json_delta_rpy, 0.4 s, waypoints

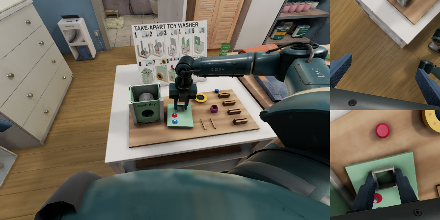R 448 -314 41, 0 0 -100, -51 -86 0, 34. L 412 154 339, 26 -25 -93, -96 -19 -22, 110. Base. Head -29 49. Camera 97 -38 523, 58 -32 -75, -48 -88 0

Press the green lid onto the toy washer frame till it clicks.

{"right": {"position": {"x": -0.6, "y": -0.9, "z": 30.4}, "rotation": {"roll": 0.1, "pitch": 0.2, "yaw": 4.4}, "grip": 0.00}, "base": {"forward": -0.2, "left": 0.0, "turn_left": 0.0}}
